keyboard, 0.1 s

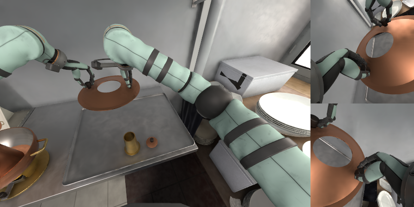R -111 254 405, 0 100 1, -10 -1 99, 15, tips 12 25 105, 20 53 105, 5 53 105. L -285 255 404, 1 100 0, -50 0 -87, 15, tips 12 -25 105, 20 -51 105, 5 -52 106. Base. Head 0 37. Camera 1406, 0 67 74, 100 0 0

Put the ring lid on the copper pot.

R> a1 r1 s1 x15 L> a2 r1 s2 x15
